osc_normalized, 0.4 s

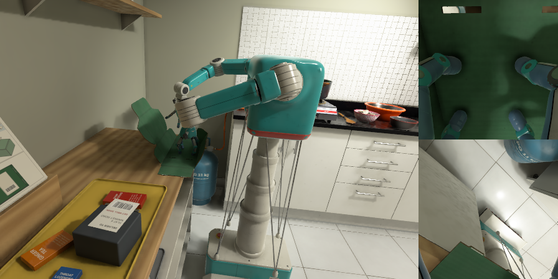R 481 -321 850, -2 -18 -98, -100 2 1, 126, tips 0 -102 103, 104 0 100, 0 104 100, -104 0 100. L 384 10 814, 0 0 -100, 68 73 0, 73, tips 0 43 123, 43 0 122, 0 -43 122, -42 0 122. Base. Camera 201 1055 1303, 7 -93 -37, -99 -10 7

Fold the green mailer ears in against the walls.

[0.385, 0.073, -0.051, -0.007, -0.009, 0.186, -1.00, 0.000, 0.000, 0.000, 0.000, 0.000, 0.000, 0.000, 0.000, 0.000, 0.000, 0.000, 0.000, 0.000, 0.000, 0.000, 0.000, 0.000, 0.000, -0.16, 0.000, 0.000, 0.000, 0.000, 0.000, 0.000, 0.000, 0.000, 0.000, -0.010, 0.000, 0.000, 0.000, 0.000, 0.000]
